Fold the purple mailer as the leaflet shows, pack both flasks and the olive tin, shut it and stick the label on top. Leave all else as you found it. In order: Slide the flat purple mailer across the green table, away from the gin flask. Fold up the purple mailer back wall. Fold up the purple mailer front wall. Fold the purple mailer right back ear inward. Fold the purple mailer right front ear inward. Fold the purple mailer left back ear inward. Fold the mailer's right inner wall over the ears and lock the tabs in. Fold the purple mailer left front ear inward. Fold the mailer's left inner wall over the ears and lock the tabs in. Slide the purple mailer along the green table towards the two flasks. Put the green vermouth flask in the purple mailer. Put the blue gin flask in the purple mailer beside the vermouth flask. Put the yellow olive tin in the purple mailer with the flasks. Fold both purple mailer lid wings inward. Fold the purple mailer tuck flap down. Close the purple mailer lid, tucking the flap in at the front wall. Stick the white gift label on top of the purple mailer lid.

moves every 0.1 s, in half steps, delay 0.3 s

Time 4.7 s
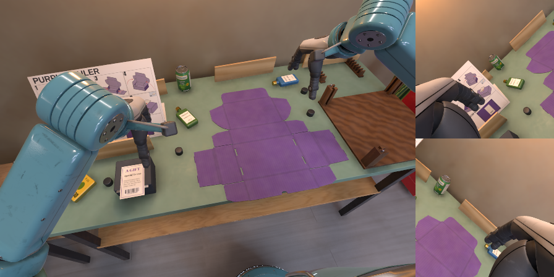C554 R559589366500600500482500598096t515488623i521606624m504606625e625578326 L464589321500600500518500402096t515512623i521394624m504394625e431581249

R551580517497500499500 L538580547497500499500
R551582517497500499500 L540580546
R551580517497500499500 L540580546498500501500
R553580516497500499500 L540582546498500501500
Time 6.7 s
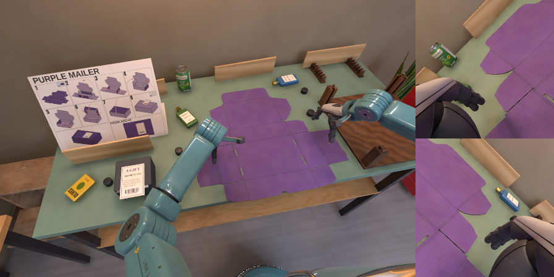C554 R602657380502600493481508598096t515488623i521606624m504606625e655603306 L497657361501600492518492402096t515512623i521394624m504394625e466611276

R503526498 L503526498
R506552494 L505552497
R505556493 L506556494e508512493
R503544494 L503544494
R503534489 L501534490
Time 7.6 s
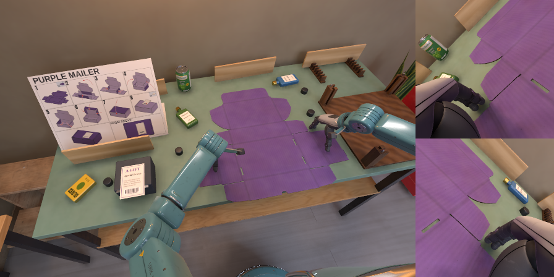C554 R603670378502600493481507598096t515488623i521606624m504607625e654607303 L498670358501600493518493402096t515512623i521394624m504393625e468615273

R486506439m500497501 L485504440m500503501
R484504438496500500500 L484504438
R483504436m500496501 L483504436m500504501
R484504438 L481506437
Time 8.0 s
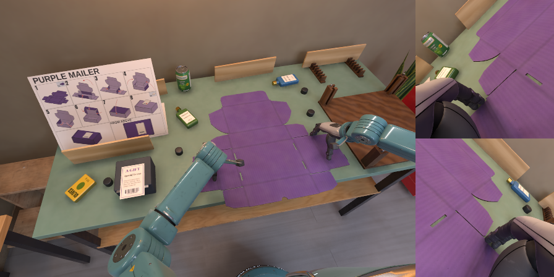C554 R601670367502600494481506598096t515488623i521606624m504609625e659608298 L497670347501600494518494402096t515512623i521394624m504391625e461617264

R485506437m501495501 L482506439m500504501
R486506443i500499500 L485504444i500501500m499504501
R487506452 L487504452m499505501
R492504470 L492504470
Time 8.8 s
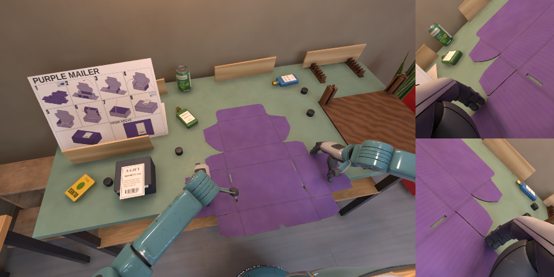C554 R596670348501600494481507598096t515488623i521605624m504607625e664611291 L492670329501600494518494402096t515512623i521395624m504394625e451616249

L499506498e513516490
Le534538479
R501506497 Le548548471
Lm500503501e557548470
Ri500498500 Le563546474
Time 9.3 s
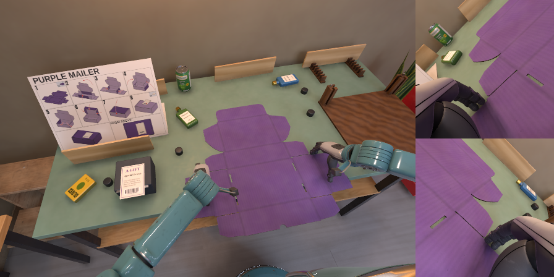C554 R596670348501600493481507598096t515488623i522606624m504606625e664611291 L492670329501600494518494402096t515512623i521395624m504394625e454619247

Ri500497500 Le569546475
Ri500496501 Le573542479
Ri500496501 Le578538484
Ri499495502 Lm500502501e584532487
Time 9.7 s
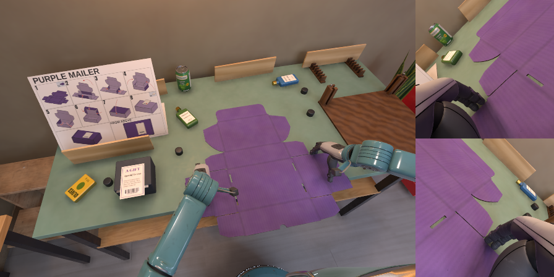C554 R596670348501600494481506598096t515488623i522604624m504606625e663611291 L492670329501600494518494402096t515512623i521395624m504394625e467629241

Ri499494502 Le570522493
Ri499493502
Ri500492502
hold
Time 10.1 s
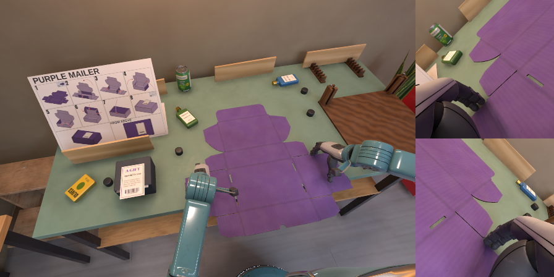C554 R596670348501600494481506598096t515488623i521601625m504605625e663611291 L492670329501600494518494402096t515512623i521395624m504394626e483636238

Rm501499501
Ri500495501 Lt500499500i500503501
R500492504494504501500 L501486502497502499500t500496501i500505501m500505500
R498472517490506506500m500501500 L504462507498506501500t500495501i500505501
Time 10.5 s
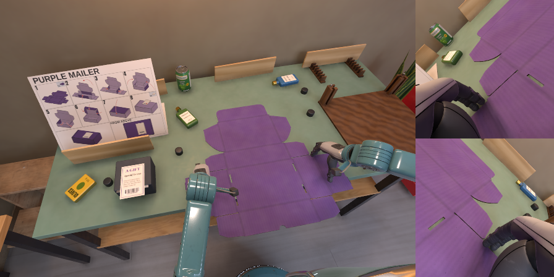C554 R596670348501600494481506598096t515488623i521597626m504604626e663611291 L492670329501600494518494402096t515512623i521395624m504394626e484636238

R498468529486512512500i500498500 L519458505503516505500t500496501
R499478531481518520500i500509498m499502499 L537480493507526508500m500502500
R498488529477522524500i500512497 L547496485509532511500
R498490529477522524500i500511497 L548502484511536512500
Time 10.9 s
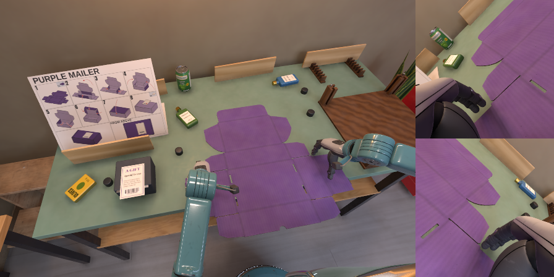C554 R596666351496599488486511598096t515488623i521593627m505605626e663609293 L493664329499600494513495401093t515508624i521400625m504399626e483635240

R498492529479522523500 L548504484510536510500
R498494529479522523500 L548504482510534510500
R498494529479522523500 L548504482510534510500
R497494527479520523500e490496515 L548506482510536510500
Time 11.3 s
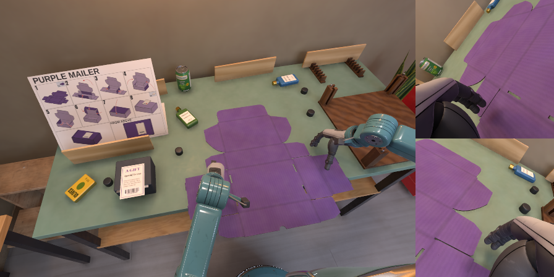C554 R594663357475593474498527596096t515488623i521605624m504606626e661609296 L503664327490599503487502401092t515507624i521400625m504400626e481635235

R499494526479520523500e489496513 L548504484510536510500
R500492528479522523500e485500511 L548504482510536513500
R499494526479522523500e483502510 L548504482510534513500
R498496524479522523500 L546506483510534510500
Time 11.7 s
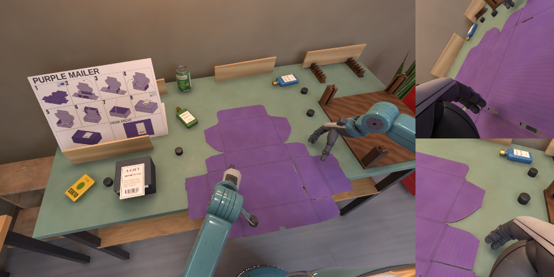C554 R593661363455582465507543590096t515488623i521606624m504606626e658608299 L513665323484598514462507408092t515507624i521400625m504400626e478635232

R496494525479522523500 L546504483510534510500
R499494526479522523500 L546504483510536510500
R499496526479522523500 L546504483510536510500
R498496524479522523500 L546506483510534510500
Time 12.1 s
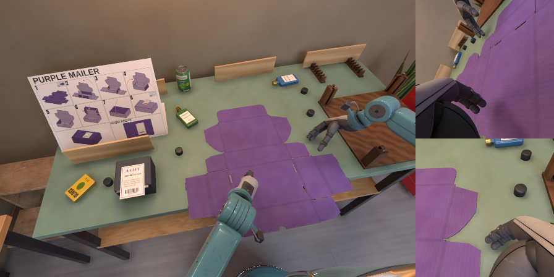C554 R592659368435566461512559580096t515488623i521606624m504606625e654609302 L523666320481594526439509421092t515507624i521400625m504400626e476634231

R495496524479522523500 L546504483510534510500
R498496524479522523500 L545504482509536511500
R497496523477522524500 L546504483509536511500
R495494524477522524500 L546506483510534510500
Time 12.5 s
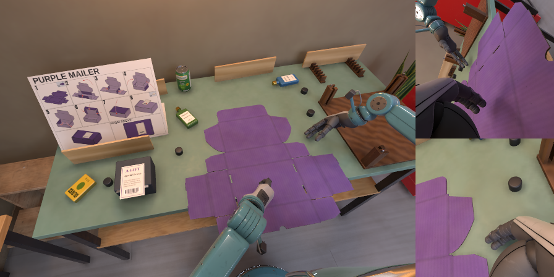C554 R590657374419547464512573567096t515488623i521606624m504606625e648609304 L533666317481590539420509441092t515507624i521400625m504400626e474633233

R495496524479522523500 L544506484510534510500
R497496523479522523500 L543506483510534510500
R494496522479522523500 L538504486509530508500
R494496522479522523500 L528502489507524508500
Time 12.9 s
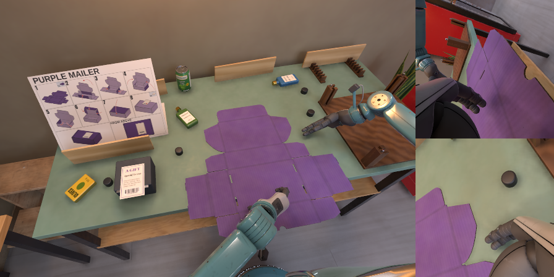C554 R589656379407525472507585552096t515488623i521606624m504606625e642608308 L543667314485585550407505464092t515507624i521400625m504400626e473633237

R491508517483518519500 L518510495503514505500
R485522511490510510500 L508524498
R488522502 L500530500
L497530499
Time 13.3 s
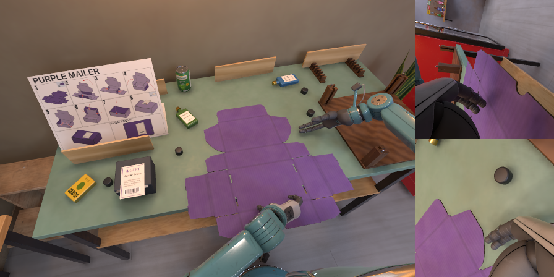C554 R587656384401505485499593537096t515488623i521606624m504606625e636606312 L550669312490582556402500482092t515507624i521400625m504400626e473632240

Rm500502499 L500524500
R500504500m499503499 L500512500
R485504497m499504499
R464504493m499506499
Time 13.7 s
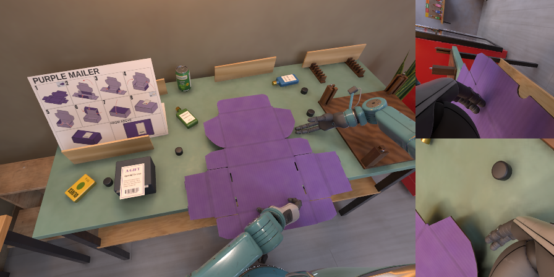C554 R586657384401504486498593537096t515488623i521606624m505603626e632604314 L550674312490582556402501482092t515507624i520400625m504400626e473632239

R447504488 L500502500i501501501
R441504485498500501500m499506499
R438504484m499506499
R439504486m499507498
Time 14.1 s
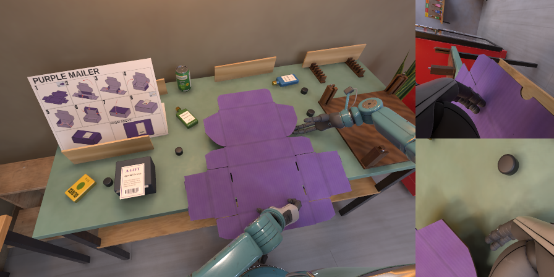C554 R579657383401504486499593537096t515488623i521606624m504604626e632608311 L550674311490582556402501482092t515507624i521399625m504400626e473632239

R447506488 Li501502500
R457506490
R475506491 L499490503503500501500
R488506495 L496474505507500501500
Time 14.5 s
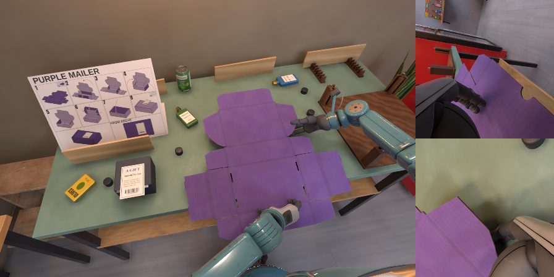C554 R567657381401504486498593537096t515488623i521606624m505605625e629612309 L550674311490582556402501482092t515507624i521400626m504400626e473632239

R495506496m498506499 L493468513511500503500
L496472525515500503500i500499500
L498482545523500503500
Ri501500500m498506498 L498494561528500505500
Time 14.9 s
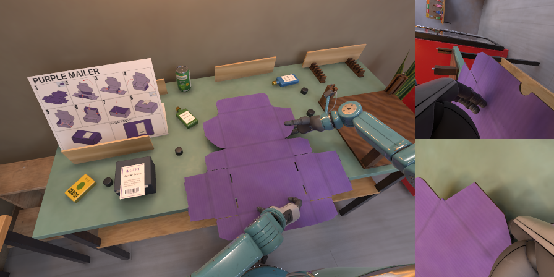C554 R564657381401504486499593537096t515488623i521606624m505606625e628612309 L549670313490579560402501482091t515507624i522401626m504400626e472632239

L499498567531500506500
L498500565530498504500i499500500
L499508551524500502500
Ri500499500 L500520532515500503500
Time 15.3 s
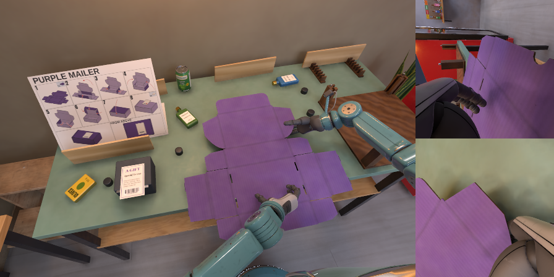C554 R564657381401504486499593537096t515488623i521606624m505606625e628612309 L549667325487566574402501482092t515507624i522400625m504400626e475633242

Ri500498501m498507499 L498528517507500501500
Ri499497501 L498532505
Ri499496501m497507499 L498528501i502501500
Ri499496501 L498522501
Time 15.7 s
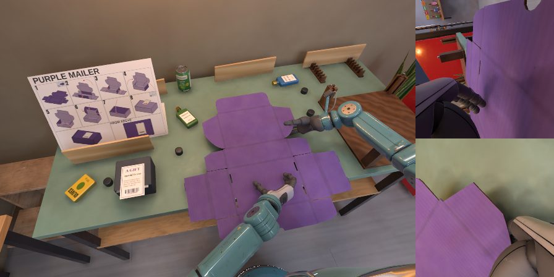C554 R564657380401504486499593537096t515488623i522605624m505606625e628612308 L549670333486556582402503482092t515507624i519399625m504400626e479634242

Ri500496501
Ri500496501m497505498 L496516500t504498501
Ri500495502 Lt505498501
Rm496505498 Li505501501
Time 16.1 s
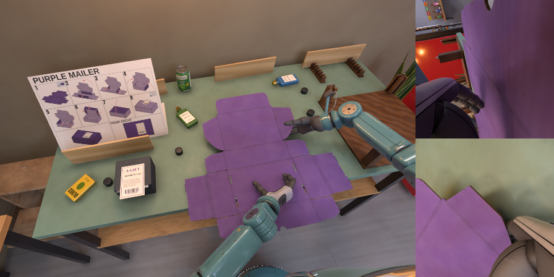C554 R564657380401504486498593537096t515488623i521601625m505607626e628612308 L549671333487555583402504482093t512508624i517400625m504400626e480634241

R500496488503494501500i500495501 Lt506498501
R504482475510486501500 Lt507498501i506501501
R508470466515478503500i500497500e540508485 Li506501501
R511462462521472504500m501499500 Lt507498501i507501501
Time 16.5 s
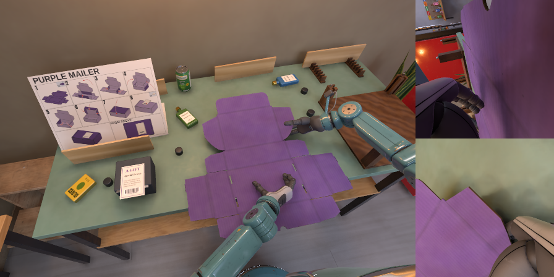C554 R564656380401504485498592538096t515488623i521598626m503607625e628613308 L549671333487555583402504482092t512507624i517400625m504400626e480635241

R511464459524470505500m503496501
R512472461525472504500m503495501 Li507500500
R513480463525472504500i499496501 Lt503496501i503502501
R513490465526472506500i499495501 Lt502492502i502504501m500502500
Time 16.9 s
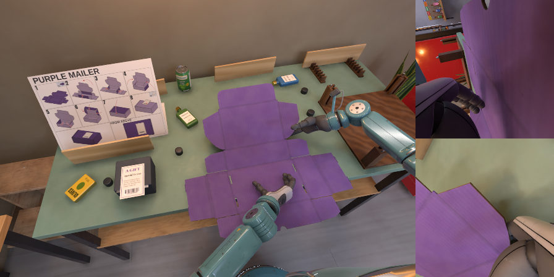C554 R567649371405505468487586550096t515488623i521599626m502610624e636614305 L549671333487555583402504482092t514507624i519400626m504400626e480634241

R513496470526474506500 Lt501490502i502506501m500503500
R513502470526474506500i499493502 Lt502490502
R515506469526474506500i498492502 Lt503493501
R515510469526474506500 Lt504497501i503505501
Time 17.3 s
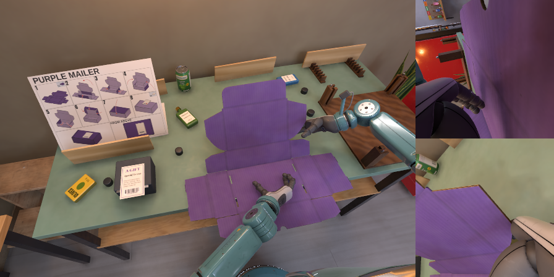C554 R570646363413510451473573562096t515488623i522599626m504606625e640616302 L549672333487555583402504482088t512504625i518400626m504401626e480634241

R514514464526476506500i498494501 Lt504500500i503503501m500499500
R515518457528478505500 Lt504501500
R516518454530478504500i498496500 Lt504502500i504502501
R514518455531478501500i498497500 Lt504503500i504501501m500499500
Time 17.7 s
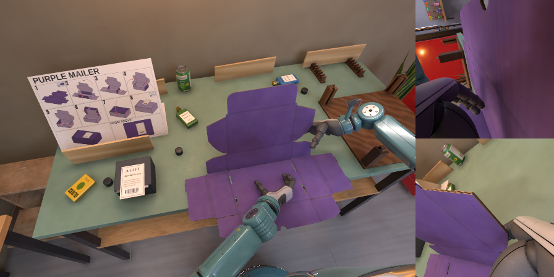C554 R573648356423517439458558570096t515488623i521597627m504606625e642617300 L549672333488555583402504482084t511500626i517401625m504403626e480634241

R512520456529478498500 Lt504503500
R513520458528478493500i498496501 Lt504503499
R512522461527476492500 Lt504502500
R513526463527476494500i499496501 Lt504500500i504503500
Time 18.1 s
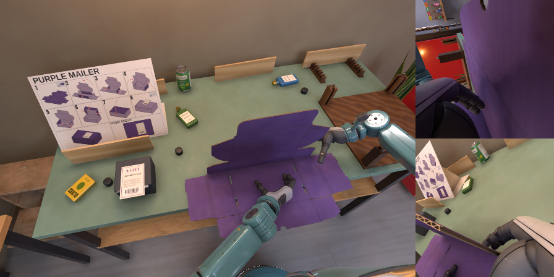C554 R576651347432531433446540574096t515488623i521597626m504606625e646620294 L549672333488555583402504483085t511501626i517401626m504402626e480634241

R512528468523480496500i499497500 Lt504501500i504502500
R510526476516484496500i499498500m499498501
R506518485507490496500m498496501 Lt504502500
R501510493501494497500i500498501m497495502 Li504501501
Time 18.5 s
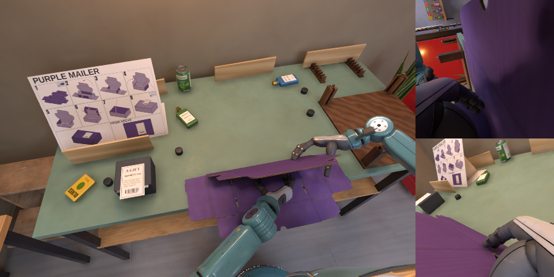C554 R579656339444548432436527572096t515488623i520596627m506609624e650621289 L549672333488555583402504483086t511502625i517400625m504401626e480634241

Ri500498501m497494502 Lt504502500m500499500
R500508496i500499500m497493502 Lt504503500
Rt501500500i500501499m497492502
Ri500502499m496491502
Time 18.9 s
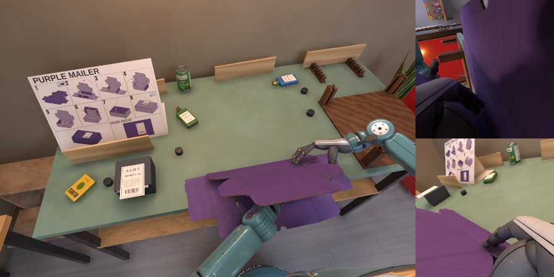C554 R580658338447551433433523570096t515488623i520595627m506610624e651621289 L549672333488555583402504483086t511502625i517400625m504401626e480634241

Ri500501500 Lt504500500i504502501
Ri501506499m496490502 Lt504497501i503504501m500501500
R497502502489504497500i501508498m496489502 Lt504496501m500502500
R492494511482510496500i501508498m496488502
